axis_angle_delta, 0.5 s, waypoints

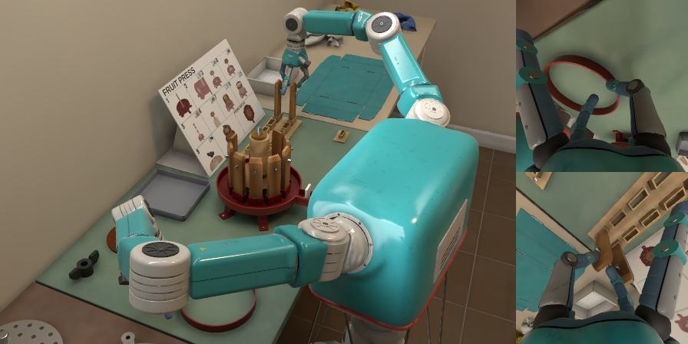R 564 -470 940, 1 0 -100, 98 18 1, 20, tips 0 -17 123, 96 0 108, 0 17 124, -94 0 110. L 369 352 833, -29 -18 -94, 79 52 -34, 20, tips 0 17 123, 96 0 108, 0 -16 123, -93 0 111. Base. Camera -257 950 1760, 45 -67 -59, -83 -56 0

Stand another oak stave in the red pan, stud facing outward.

right position: 0.0 0.0 -1.3; rotation: 0.10 0.31 0.95 0.5; gripper: 0.0; thumb: 0.0 0.8 -0.1; index: 0.0 0.0 0.0; middle: 0.0 -0.8 -0.1; ring: -0.2 0.0 -0.1
left position: 0.0 0.0 0.0; gripper: 2.0; thumb: 0.0 0.0 0.0; index: 0.0 0.0 0.0; middle: 0.0 0.0 0.0; ring: -0.4 0.0 -0.3
base: 0.0 0.0 0.0
